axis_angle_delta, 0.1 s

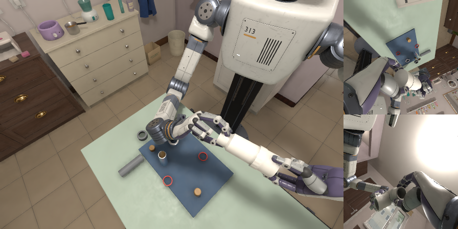R 488 42 1122, 2 100 1, -34 0 94, 32, tips 16 22 124, 24 68 125, 6 70 125, -10 43 56, -22 42 51. L 491 171 1121, 0 -100 0, 0 0 100, 47, tips 16 -15 124, 24 -78 126, 6 -77 125, -10 -42 56, -22 -42 51. Base. Camera 720 55 1529, -44 -35 -83, -57 82 -4

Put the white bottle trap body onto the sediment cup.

right position: -0.1 0.1 0.1; rotation: 0.03 1.00 0.00 9.4; gripper: 1.8; thumb: 0.4 3.8 -1.4; index: -0.3 -1.8 -0.6; middle: -0.1 -1.9 -0.7; ring: 0.0 0.0 0.0; little: 0.1 0.0 0.0
left position: 0.0 0.0 0.0; rotation: 0.73 -0.69 0.01 0.1; gripper: 3.3; thumb: 0.3 -4.0 -1.2; index: -0.2 2.1 -0.4; middle: 0.0 2.0 -0.6; ring: 0.0 0.0 0.1; little: 0.1 0.1 0.1
base: 0.0 0.0 0.0
